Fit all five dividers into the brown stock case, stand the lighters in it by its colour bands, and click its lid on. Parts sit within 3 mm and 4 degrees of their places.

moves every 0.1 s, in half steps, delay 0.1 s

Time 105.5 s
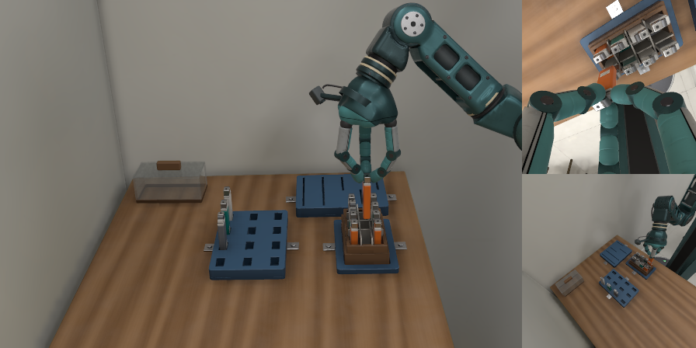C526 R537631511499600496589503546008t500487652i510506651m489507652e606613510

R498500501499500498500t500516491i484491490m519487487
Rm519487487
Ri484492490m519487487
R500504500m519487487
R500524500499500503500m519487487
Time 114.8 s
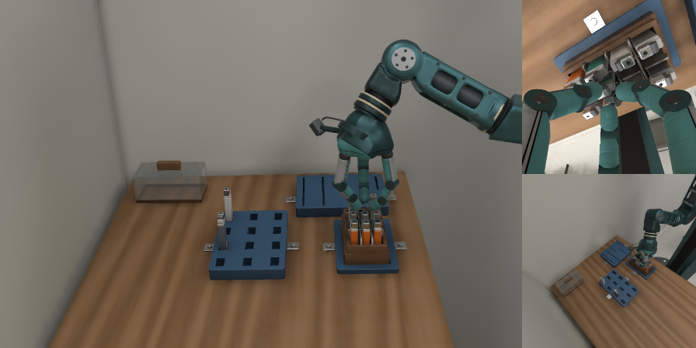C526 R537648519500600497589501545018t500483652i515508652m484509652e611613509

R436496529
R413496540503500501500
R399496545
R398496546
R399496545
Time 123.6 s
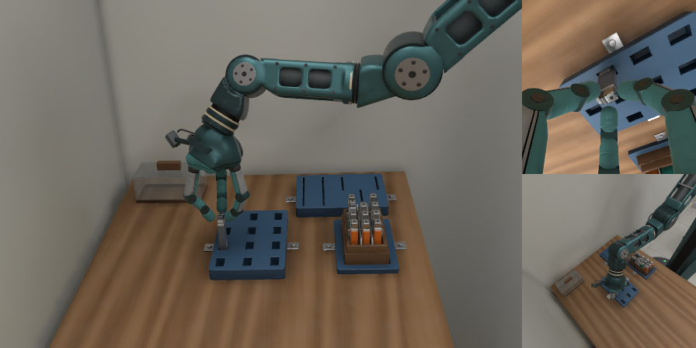C526 R474651520500600500589500546021t500481652i516509652m484509652e555589517

R500506500t500504501i496498500m504498500
R498502501t500504501i496498500m504497500
Rt500501500i498499499m503498499
Rt500506496i492495495m509495494
Rt500511493i485491491m516491490
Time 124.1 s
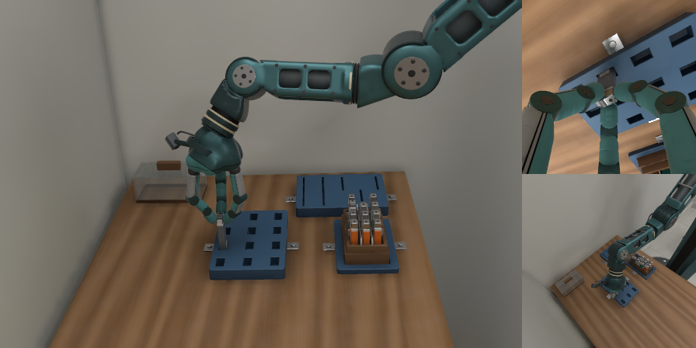C526 R474652520500600500589500546013t500485653i513507653m487508653e555588518

R500498500t500514492i482490489m518489488
R500480500i483490489
R503460501
R517454503t500514492m518489488
R538458508
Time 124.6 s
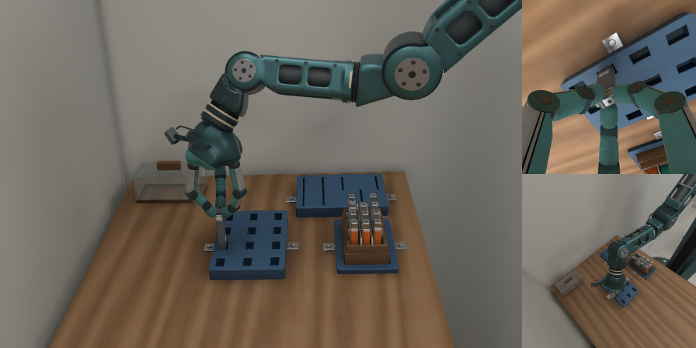C526 R474650520500600500589500546010t500487651i511506651m488507652e555589518

R568464516
R591466522497500499500
R604470522
R606472521497500499500
R604474522497500499500
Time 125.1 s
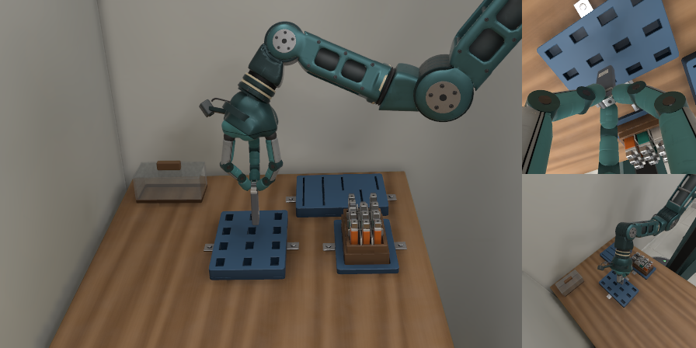C526 R490639524499600499589501546009t500487651i511506651m488507652e570600518

R604474522
R604478522496500497500
R604482522
R603490523496500497500
R600496522
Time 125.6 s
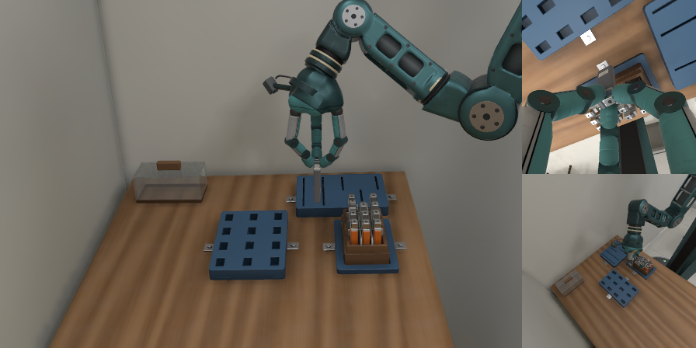C526 R520632530499600497589502545009t500487651i511506651m488507652e589609518

R579500517
R550502511
R522502505
R505502502
hold
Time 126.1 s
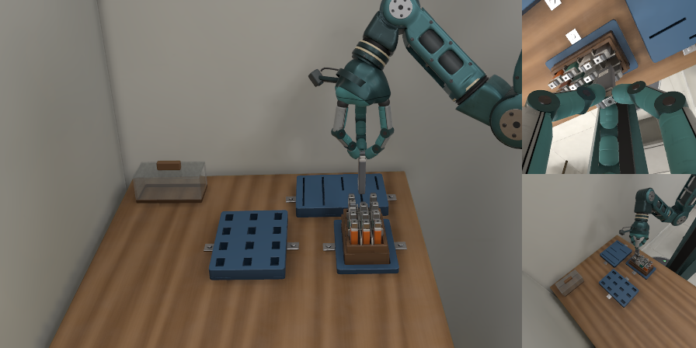C526 R538631534499600496589503545009t500487651i511506651m488507652e600612516

hold
R502522499504500498500
R504544498507502496500
R501552497
R499550498m518488488
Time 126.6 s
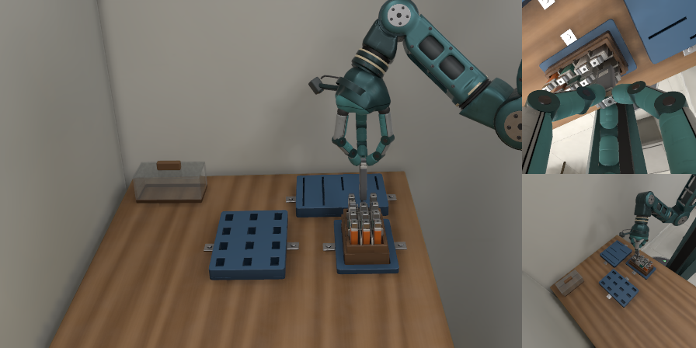C526 R538636534501600498589500545009t500487651i511506651m488507652e603612515

R500550500503500501500m518488488
R500546500m518488488
R500528500m518488488
R500510500m518488488
Rm518488488
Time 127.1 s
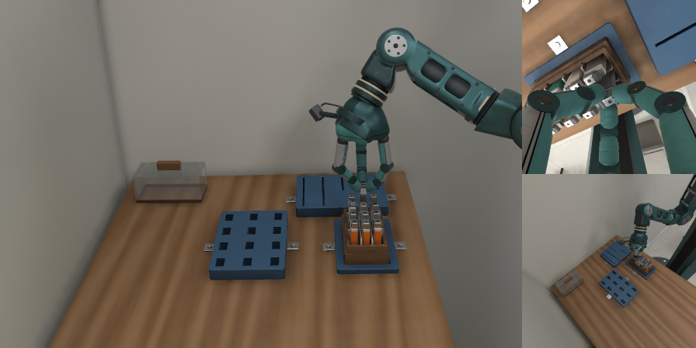C526 R538648534501600500589499545009t500487651i511506651m489507652e607613512

R500500500m518488488
Rt500510495i488493493m513491492
R500504500t500504499i496497498m505497498
R500506500t500499500i501500500m499500500
hold
R500502500t500499499i501501499m499501499
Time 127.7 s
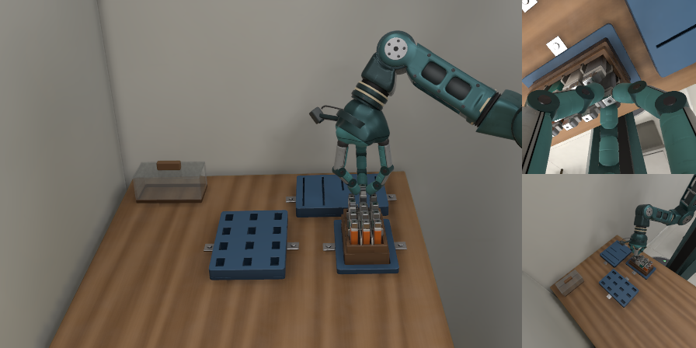C526 R538649534501600500589499545012t500485652i512507652m487507652e608613511

Rt500498499i502501499m499501499
R500498500t500494500i506503500m495503500
R500486500t500492500i507504501m493504500
R498474501t500494501m494503501
R487476506499500503500
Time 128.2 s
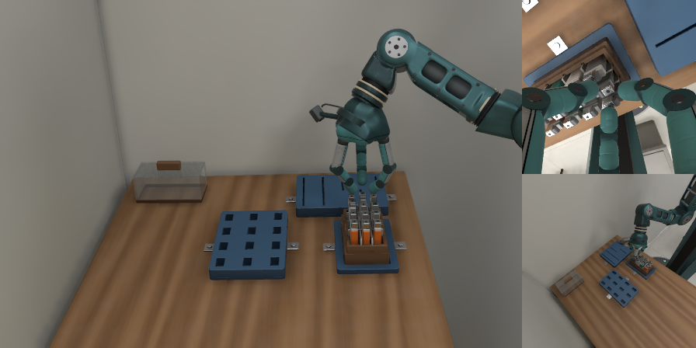C526 R538648534501600500589499545023t500479651i517510651m483510652e607613511

R469484515500502509500i502501501
R443482528501504515500
R419472540502504521500
R408466545501506524500
R407464546502506526500
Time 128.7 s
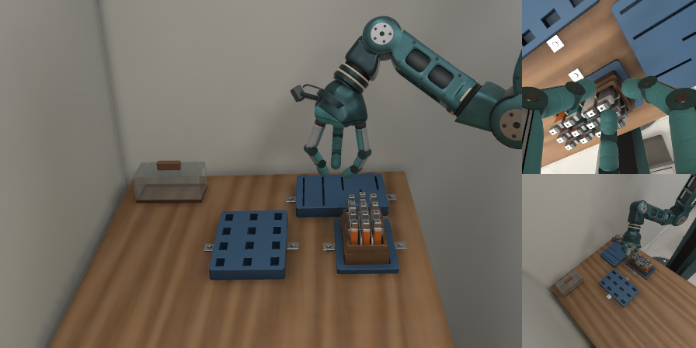C526 R527642539491600500590508543030t500476652i520512653m480512652e600612516

R409464547502506526500
R411462546500506527500
R411460546499506525500
R411460546497506526500
R410460544497508526500
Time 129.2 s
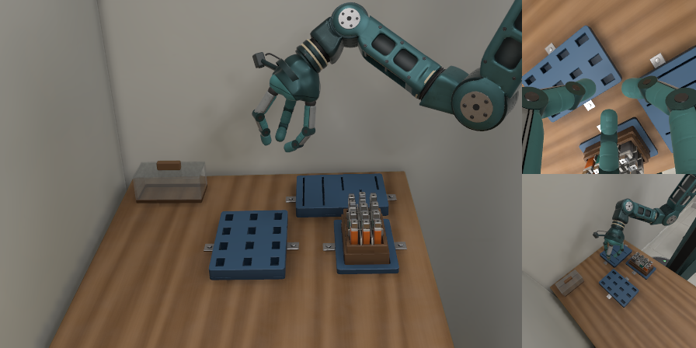C526 R499630553467594501588530537030t500476652i520512653m480512652e587607525

R411458546496510524500
R411458546496510524500
R411458546494512525500
R411458546492514524500
R411458546491514522500
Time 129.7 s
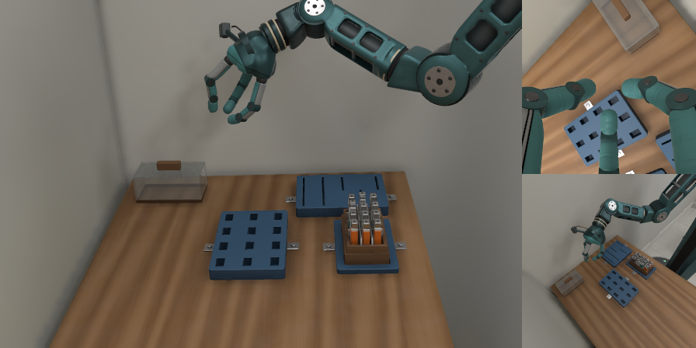C526 R475619565447585501582551527030t500476652i520512653m480512652e574598534

R412460548489518523500
R412462548488522521500
R411462546486524520500
R414462542485526519500
R435472532488524512500
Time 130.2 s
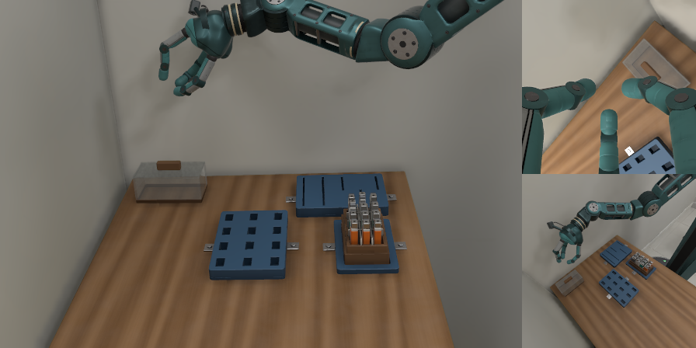C526 R450608578433574502574567505030t500476652i520512653m480512652e560584542

R460482519493518508500
R481490507
hold
R500500500500500500500
hold
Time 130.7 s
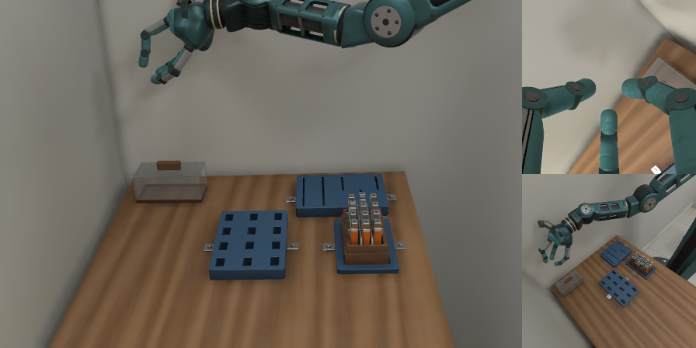C526 R443605581429571506570571494030t500476652i520512653m480512652e553575544

hold
hold
R502506499e502510499
R502516499e502522499
R500530500e500532500
R498540501e500540500
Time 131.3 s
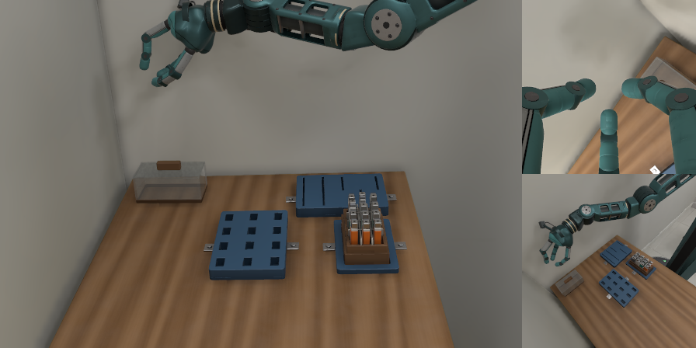C526 R443607581430571506571571494030t500476652i520512653m480512652e553577544

R498550501e500544500
R500556500e500544500
R500550500e500542500
R500544500e500544500
R500544500e500544500
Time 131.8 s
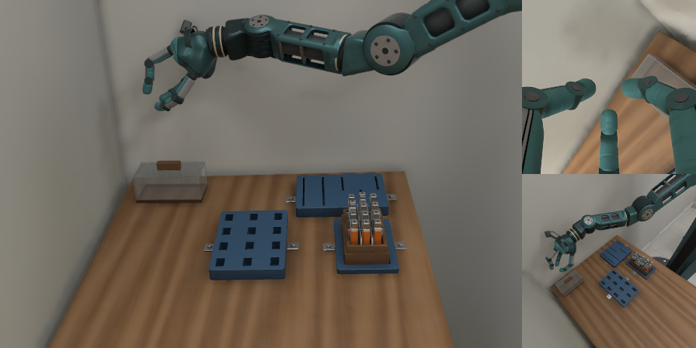C526 R443619581430571506571571494030t500476652i520512653m480512652e553588544

R500544500e500544500
R500544500e500544500
R500542500e500544500
R500542500e500544500
R500542500e500544500
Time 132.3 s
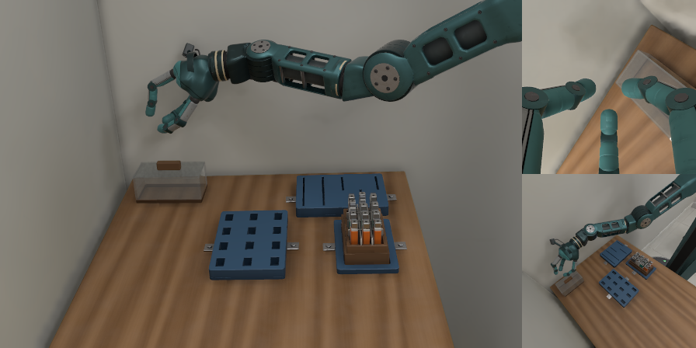C526 R443631581430571506571571494030t500476652i520512653m480512652e553600544

R500542500e500544500
R500544500e500544500
R500544500e500544500
R500540500e500544500
R500532500e500544500
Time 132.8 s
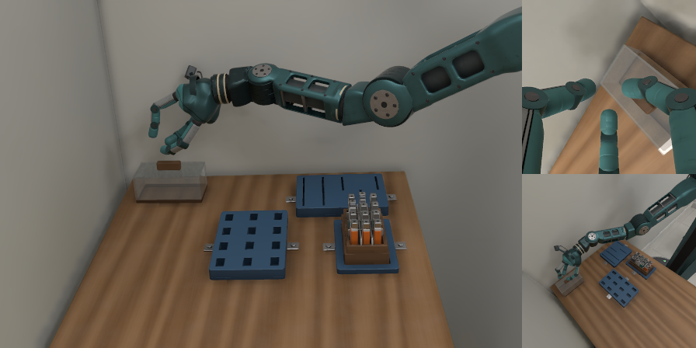C526 R443643581430571506571571494030t500476652i520512653m480512652e553612544

R500522500e500534500
hold
hold
hold
hold
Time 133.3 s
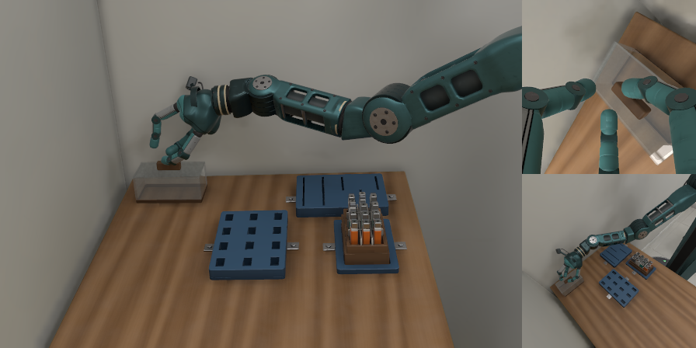C526 R443648581429571506570571494030t500476652i520512653m480512652e553619544

hold
R501514502
R502526504
R502528504
R501522502
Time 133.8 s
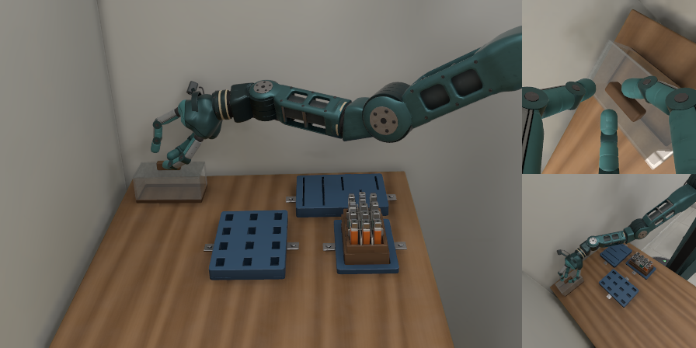C526 R443651582430571506571571494030t500476652i520512653m480512652e553618544

hold
R500504500
hold
hold
R500502500t500502500i497498500m502499500
R500504500t500504500i495497500m504498500
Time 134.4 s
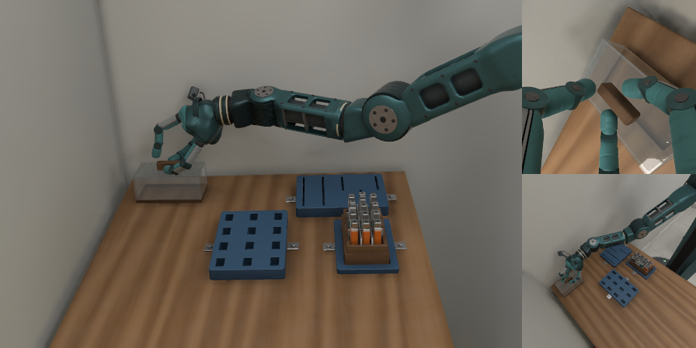C526 R443653582430571506570571494030t500476652i520512653m480512652e553618544

Rt500504500m504498500
Rt500504500i495497500m504498500
Rt500504500i496498500m504498500
Rt500504500m504498500
Rt500501500i497498499m502499499
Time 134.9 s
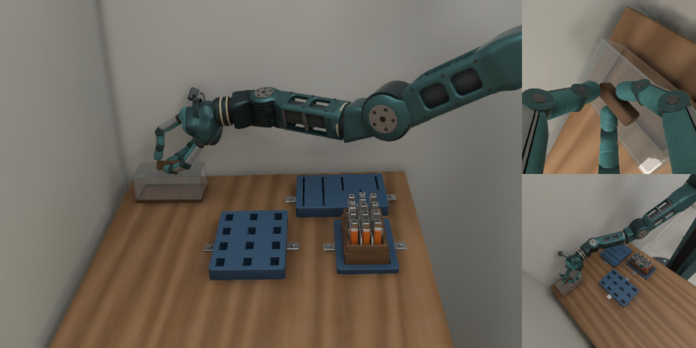C526 R443654582430571506571571494018t500482652i514508653m484509653e552618544

Rt500503498i493496496m506496496
R500494500t500507496i488493493m511494493
R502488499t500508496i486492492m513493493
R509484496500496500500
R522488491500494500500
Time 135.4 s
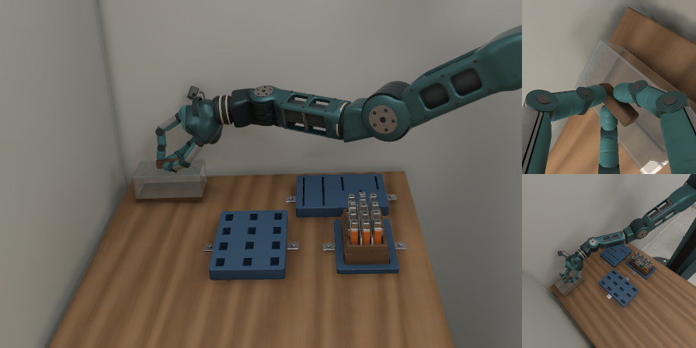C526 R443653582430571506570571494011t500489649i512507652m487508651e553618544

R540490487500490500500t500502499m513493493
R557494481500484500500
R574496475498480501500m513493493
R583500468498478501500m513493493
R587502468500476500500i487493492m513493493
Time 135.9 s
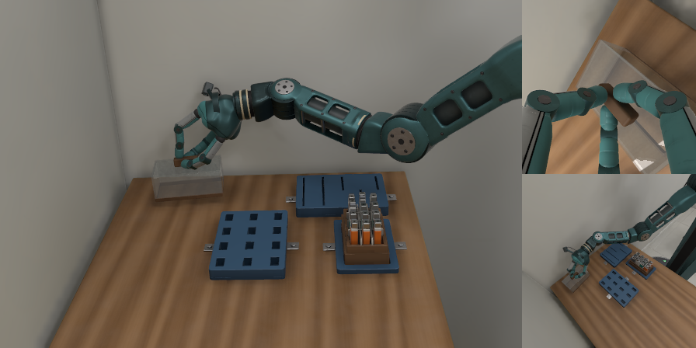C526 R453651578429571499571571501010t500489649i512507652m487508651e563630542

R585502469500476500500i487493492m513493493
R577504471500478500500i487493492m513493493
R565504475500482500500i487494493m513493493
R547506482498486501500i487494493m513494493
R528508489497490499500i487494493m513494493
